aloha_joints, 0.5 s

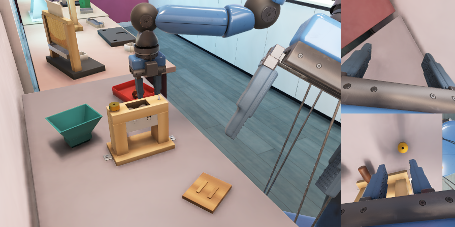R joints 4 12 84 0 -96 -102, 512 -244 100, 0 0 -100, -99 -14 0, 42. L joints 17 -2 135 0 -98 -137, 473 339 321, 56 18 -81, 75 -53 40, 94. Torso joints 830. Base. Camera 631 536 504, -20 -84 -51, -97 24 -1
[0.305, -0.034, 2.363, 0.001, -1.702, -2.392, 1.00, 0.067, 0.213, 1.461, 0.003, -1.672, -1.773, 0.45, 0.830, 0.000, 0.000, 0.000]

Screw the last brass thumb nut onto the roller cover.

[0.305, -0.034, 2.363, 0.000, -1.702, -2.392, 1.00, 0.103, 0.188, 1.362, 0.001, -1.544, -2.033, 0.45, 0.830, 0.000, 0.000, 0.000]
